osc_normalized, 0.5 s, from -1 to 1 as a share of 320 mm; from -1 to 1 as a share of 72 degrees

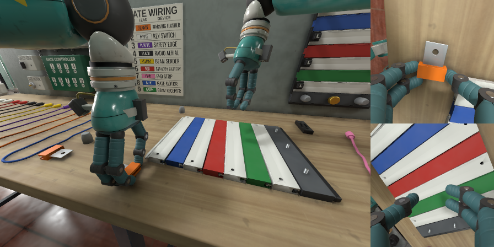R 535 -132 966, -19 18 -96, 68 -68 -26, 38, tips 0 -28 146, 12 27 146, -12 27 146. L 395 102 877, -3 1 -100, 98 -20 -3, 32, tips 0 26 145, 12 -26 146, -12 -21 146. Base. Head 0 24. Camera 200 0 1056, 91 0 -41, 0 -100 0

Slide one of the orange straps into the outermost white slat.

[0.000, 0.000, 0.000, 0.000, 0.000, 0.000, 0.40, 0.000, 0.000, 0.000, 0.000, 0.000, 0.000, 0.000, 0.000, 0.000, 0.000, 0.000, 0.000, 0.000, 0.000, 0.000, 0.25, 0.000, 0.034, 0.000, 0.000, -0.034, 0.004, 0.000, -0.033, 0.000, 0.000, 0.000, 0.000, 0.000, 0.000]
